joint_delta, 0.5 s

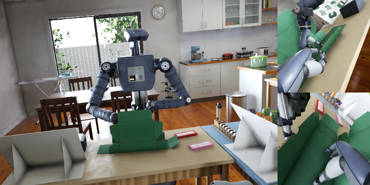R joints 34 22 -52 83 67 -63 -50, 484 -23 14, 2 1 -100, 7 100 2, 65, tips 13 -9 124, 14 97 126, 7 45 63, -10 43 56, -22 42 51. L joints -4 29 -58 124 -22 -55 44, 323 10 28, 23 -12 -97, -85 46 -26, 0, tips 32 -78 95, 29 -105 123, 6 -40 64, -10 -37 59, -22 -38 55. Torso joints 750. Base. Camera 1851 113 659, -98 -6 -21, -4 99 -9

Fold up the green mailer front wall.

R494493495470504507479485t502511503i501495501m500500500r500500500l500500500 L596487524442607508472500t500500500i500494498m500500500r500500500l500500500 B500500500
